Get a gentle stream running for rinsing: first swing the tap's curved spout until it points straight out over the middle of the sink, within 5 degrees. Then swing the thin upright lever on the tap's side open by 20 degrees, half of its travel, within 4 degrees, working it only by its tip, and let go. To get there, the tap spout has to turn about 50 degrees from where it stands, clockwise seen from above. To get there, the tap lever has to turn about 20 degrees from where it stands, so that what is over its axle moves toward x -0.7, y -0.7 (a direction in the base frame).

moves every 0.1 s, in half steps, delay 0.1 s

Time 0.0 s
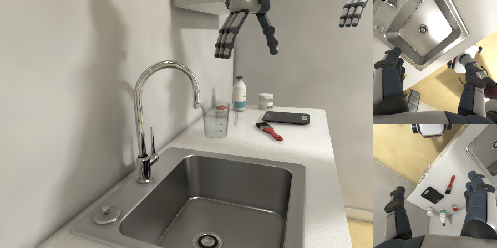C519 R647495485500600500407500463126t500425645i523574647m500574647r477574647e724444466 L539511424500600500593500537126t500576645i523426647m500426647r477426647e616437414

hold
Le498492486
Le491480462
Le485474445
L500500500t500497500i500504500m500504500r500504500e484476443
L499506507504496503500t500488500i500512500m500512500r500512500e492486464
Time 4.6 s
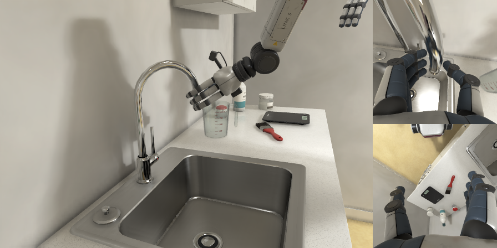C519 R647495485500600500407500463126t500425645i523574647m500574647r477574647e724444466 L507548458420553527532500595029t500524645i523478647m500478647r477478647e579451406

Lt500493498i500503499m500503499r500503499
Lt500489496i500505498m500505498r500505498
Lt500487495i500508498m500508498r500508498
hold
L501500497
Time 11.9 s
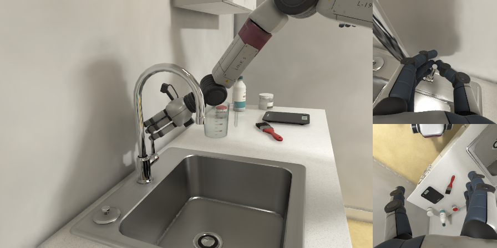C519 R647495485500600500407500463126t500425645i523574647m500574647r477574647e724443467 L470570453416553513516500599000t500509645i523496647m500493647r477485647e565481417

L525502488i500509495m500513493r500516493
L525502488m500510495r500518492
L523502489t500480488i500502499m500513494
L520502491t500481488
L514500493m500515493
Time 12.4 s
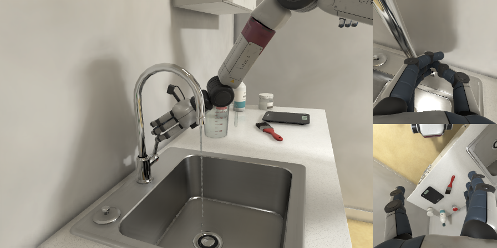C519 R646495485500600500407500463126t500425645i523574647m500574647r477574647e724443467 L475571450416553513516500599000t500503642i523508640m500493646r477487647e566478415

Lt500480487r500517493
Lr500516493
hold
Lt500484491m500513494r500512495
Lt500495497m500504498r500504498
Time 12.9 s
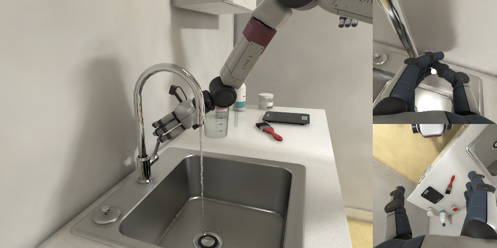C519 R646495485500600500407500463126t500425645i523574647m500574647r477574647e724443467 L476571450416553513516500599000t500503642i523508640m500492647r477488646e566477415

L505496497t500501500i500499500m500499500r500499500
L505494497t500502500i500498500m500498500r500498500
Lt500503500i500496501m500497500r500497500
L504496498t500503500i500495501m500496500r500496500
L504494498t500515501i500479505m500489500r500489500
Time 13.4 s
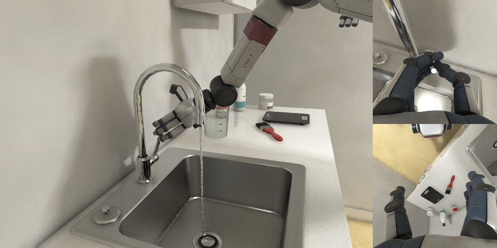C519 R647495485500600500407500463126t500425645i523574647m500574647r477574647e724443467 L477570449416553513516500599000t500506643i523506640m500489647r477486647e566476414

L511484499t500527501i500472505m500482499r500481500
L520472499t500533501i500469505m500481500r500478500
L537460504t500522501i500478503m500482500
L556450511i500482501r500493499
L570446517
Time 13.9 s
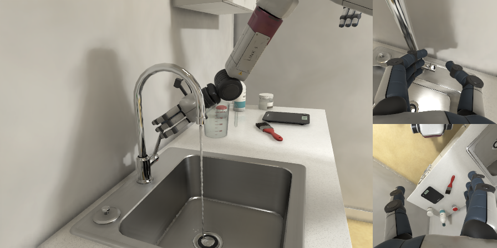C519 R647495485500600500407500463126t500425645i523574647m500574647r477574647e724443467 L481565450416553514516500599050t500535645i523473646m500468647r477463647e568470413

L580446524
L584450528e568444523
L584452531
L577454532
L570458531
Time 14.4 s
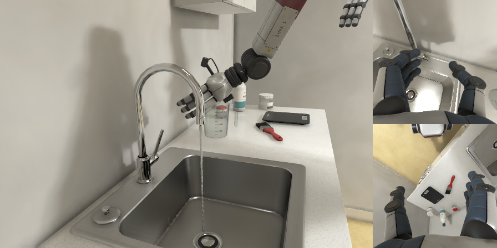C519 R647495485500600500407500463126t500425645i523574647m500574647r477574647e724444466 L502551455416553514516500599060t500539645i523463646m500462647r477462646e584455416

L557470526
L538478520
L519490511
hold
L500500500
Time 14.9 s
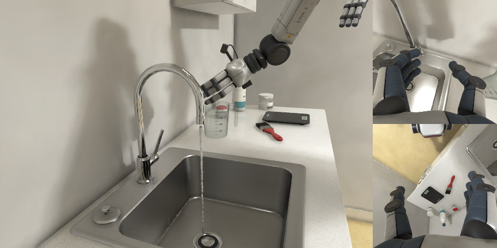C519 R647495485500600500407500463126t500425645i523574647m500574647r477574647e724444466 L515543461416553513516500599060t500539645i523462646m500462647r477462646e595448419

hold
hold
hold
hold
hold
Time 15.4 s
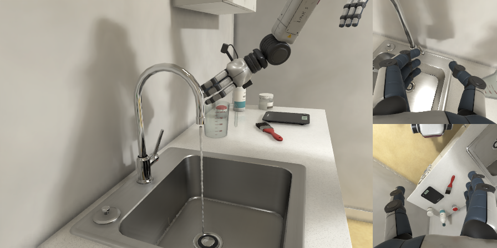C519 R647495485500600500407500463126t500425645i523574647m500574647r477574647e724444466 L515543461416553513516500599060t500539645i523462646m500462647r477462646e595448419

hold
hold
hold
hold
hold
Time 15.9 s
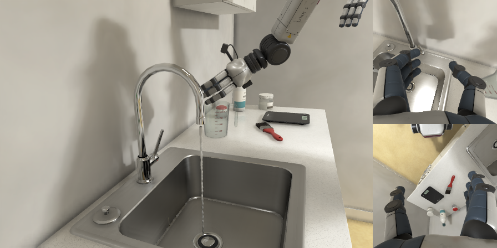C519 R647495485500600500407500463126t500425645i523574647m500574647r477574647e724444466 L515543461416553513516500599060t500539645i523462646m500462647r477462646e595448419

hold
hold
hold
hold
hold
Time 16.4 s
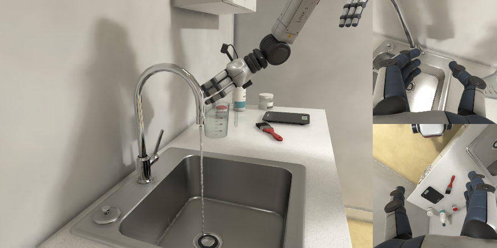C519 R647495485500600500407500463126t500425645i523574647m500574647r477574647e724444466 L515543461416553513516500599060t500539645i523462646m500462647r477462646e595448419

done
